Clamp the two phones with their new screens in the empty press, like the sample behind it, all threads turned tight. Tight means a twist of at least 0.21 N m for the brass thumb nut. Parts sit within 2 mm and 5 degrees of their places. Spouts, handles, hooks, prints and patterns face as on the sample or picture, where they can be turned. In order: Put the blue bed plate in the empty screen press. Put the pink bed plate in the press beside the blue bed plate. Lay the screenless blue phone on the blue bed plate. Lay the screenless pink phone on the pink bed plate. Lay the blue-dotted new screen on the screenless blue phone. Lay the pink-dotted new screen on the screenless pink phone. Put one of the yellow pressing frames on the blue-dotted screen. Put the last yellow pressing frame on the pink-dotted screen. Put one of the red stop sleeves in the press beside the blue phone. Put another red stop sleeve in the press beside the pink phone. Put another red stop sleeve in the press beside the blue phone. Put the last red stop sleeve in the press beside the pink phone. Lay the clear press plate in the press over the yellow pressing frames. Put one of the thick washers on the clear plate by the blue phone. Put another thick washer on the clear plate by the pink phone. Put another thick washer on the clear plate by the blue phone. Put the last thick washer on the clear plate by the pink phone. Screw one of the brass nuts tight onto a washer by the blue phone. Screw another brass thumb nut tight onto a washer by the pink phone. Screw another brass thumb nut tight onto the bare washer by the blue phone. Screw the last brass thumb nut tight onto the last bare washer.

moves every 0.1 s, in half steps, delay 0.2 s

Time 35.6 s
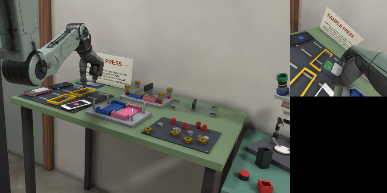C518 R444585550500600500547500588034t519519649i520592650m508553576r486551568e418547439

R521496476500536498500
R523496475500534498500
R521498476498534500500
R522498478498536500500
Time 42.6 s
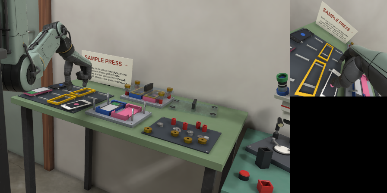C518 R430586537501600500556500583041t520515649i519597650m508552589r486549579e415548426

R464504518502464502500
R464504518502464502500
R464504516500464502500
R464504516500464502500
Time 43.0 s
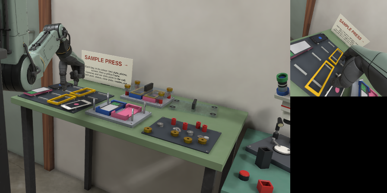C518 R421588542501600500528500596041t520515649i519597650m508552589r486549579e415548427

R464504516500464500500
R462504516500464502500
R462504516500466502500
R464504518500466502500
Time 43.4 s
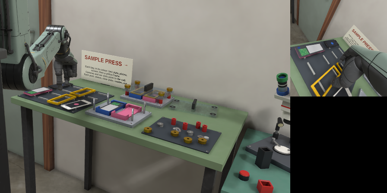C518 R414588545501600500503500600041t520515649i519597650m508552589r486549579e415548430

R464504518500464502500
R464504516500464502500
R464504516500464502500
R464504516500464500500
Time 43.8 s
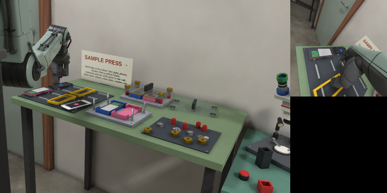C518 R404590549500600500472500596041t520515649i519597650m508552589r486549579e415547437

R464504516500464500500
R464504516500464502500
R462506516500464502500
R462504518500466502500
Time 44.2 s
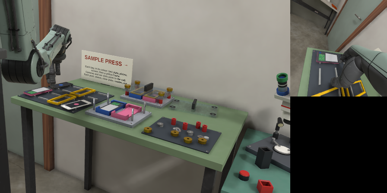C518 R396591552500600500446500584041t520515649i519597650m508552589r486549579e415546445

R464504516500466502500
R464504516500464500500
R466506516500466500500
R471508513500474502500
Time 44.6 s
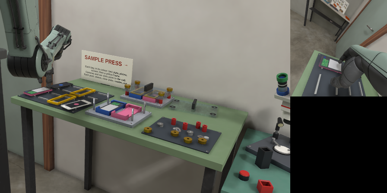C518 R387592556500600501425499567041t520515649i519597650m508552589r486549579e415544455

R479510508500480502500
R489506505500488500500
R496502502
R500502500
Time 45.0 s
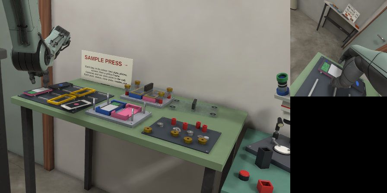C518 R381594558500600501415499552041t520515649i519597650m508552589r486549579e414542461

hold
hold
hold
hold
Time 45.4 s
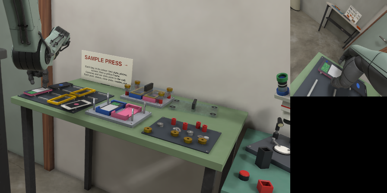C518 R381594559500600500414499550041t520515649i519597650m508552589r486549579e414542462

R500510500
R498522500
R498528500
R498528502
R498524500
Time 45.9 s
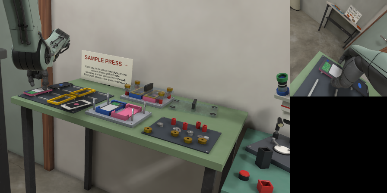C518 R381597559500600500414499550041t520515649i519597650m508552589r486549579e414542462

R498516500
hold
hold
R502500500t500502500i500498500
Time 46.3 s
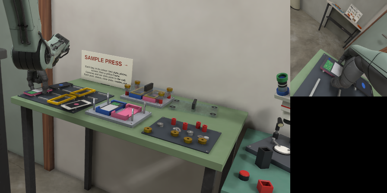C518 R380602559500600500414500550041t520515649i519597650m508552589r486549579e414542462

Rt500505500i500495500
R500500500
Rt500504500i500495500
Rt500499500i500499500
Rt500503500i500496500
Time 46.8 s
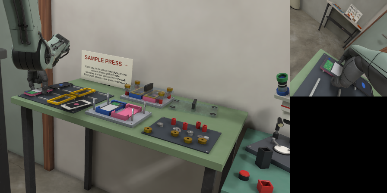C518 R380602559500600500414499551035t519518649i519593650m508552589r486549579e414542462

Rt501507499i501492499m500500497r500500497
Rt501511499i501490499m500500496
Rr500500496
Rt500512499i501489499m500500496r500500497
Rm500500496r500500497
Rm500500496r500501497
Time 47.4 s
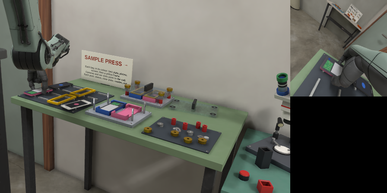C518 R380602559500600500414499551034t520519649i520592650m508552586r486549576e414542462

Ri501489498m500500496r500501497
R500498500
R500484500m500500496r500501497
R502470500500502500500
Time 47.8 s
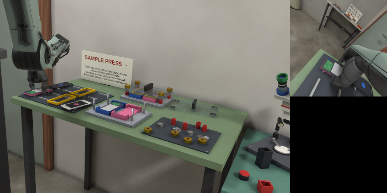C518 R380602559500600501414499551033t519520649i519592650m508552581r486550572e414542462

R506464497500506500500t501511499m500501497r500501497
R513464493500510500500
R525470487500520500500
R536478484500530500500
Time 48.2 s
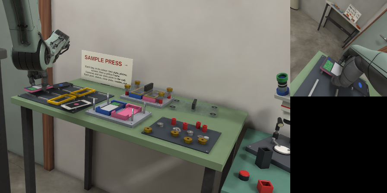C518 R381596559500600501415499553034t519520649i519592650m508553577r486551569e414542460

R542486479498534500500
R544492479498536500500
R544494479500536500500
R544494479500536500500
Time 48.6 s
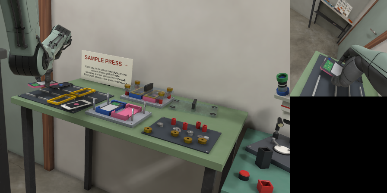C518 R388591555499600500427499569034t520519649i519591650m508553576r486551568e415545452

R544494479500536498500
R544494479500536498500
R544494481500536498500
R544494481500536498500
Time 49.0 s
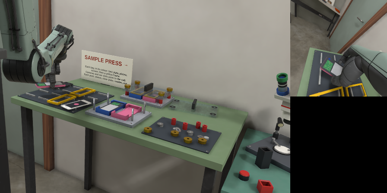C518 R400590550499600500453499588034t520519649i519591650m508553576r486551568e416547440

R544494479500536500500
R544494479500536500500
R544494479500536498500
R544494479498536498500
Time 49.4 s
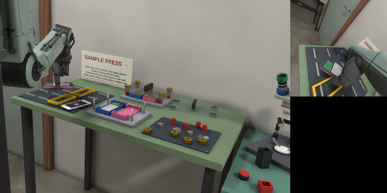C518 R410589546499600501480499598034t520519649i519591650m508553576r486551568e416548432

R542492481500536498500
R544494479500536498500
R544494479500536498500
R544494479500536500500
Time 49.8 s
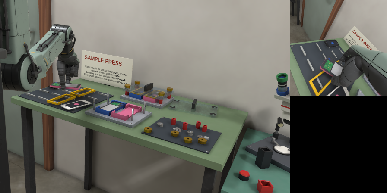C518 R419587542500600501504499600034t520519649i519591650m508553576r486551568e415548427

R544494479498538500500
R544492481498538498500
R542494481500536498500
R544496479500536498500
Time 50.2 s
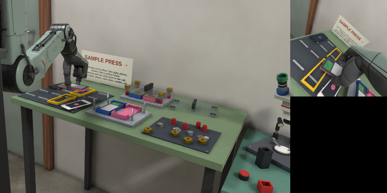C518 R429586537499600501533500594034t520519649i519591650m508553576r486551568e415548424

R544496479498536498500
R544494481498536498500
R544496481500536498500
R544498479500536498500
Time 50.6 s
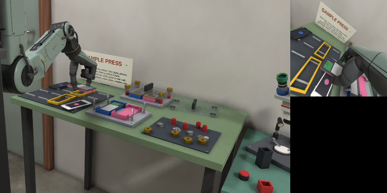C518 R440585532500600500561500579034t520519649i519591650m508553576r486551568e415548423

R544498479498536500500
R544498479498536500500
R544498479500536498500t500511498r500501499
R544498481500536498500
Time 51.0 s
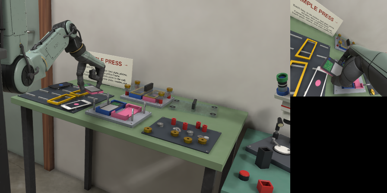C518 R449584529500600500578500562034t520519649i519591650m508553576r486551568e415548424

R544498481500536498500
R544498479498536498500
R544500479498536500500
R544500481500538500500
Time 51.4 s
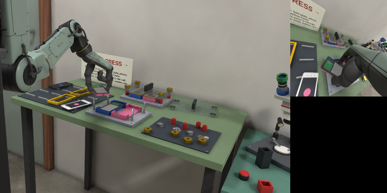C518 R459584524500600501593500538034t519519649i519591650m508553576r486552567e415548427

R544500481500538498500
R544498479498536498500
R544498479498536500500
R544500481500536498500
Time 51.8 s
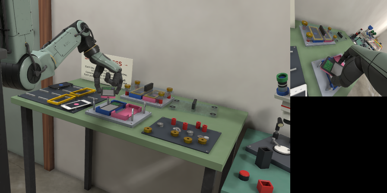C518 R469584520500600500600500509034t519519649i519591650m508553576r486552567e417548432

R544500481500536498500
R544500479498536500500
R544502479498536500500
R542508481500534498500
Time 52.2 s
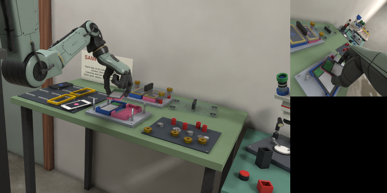C518 R479584515501600500598500481034t519519648i519591650m508553576r486552567e420547438

R531526485500526498500
R519540492498516498500
R510540495
R502530498500502500500
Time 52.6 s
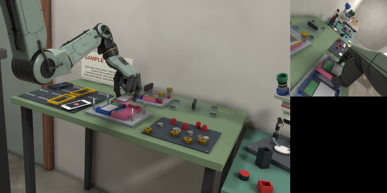C518 R488587511500600500590500457034t519519648i519591650m508553576r486552567e423546444

R500518500
R500508500
hold
hold
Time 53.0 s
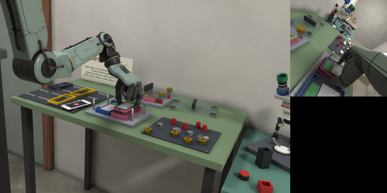C518 R489594511501600499589499454034t519519648i519591650m508553576r486552567e424546444

hold
hold
R500500500
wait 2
R500508500
R498514502500500502500
R498518500
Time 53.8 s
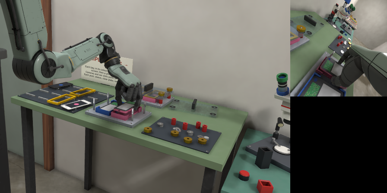C518 R489595511501600499589499454034t519519648i519591650m508553576r486552567e423546444

R500518500
R500518500
R500514500
R500508500
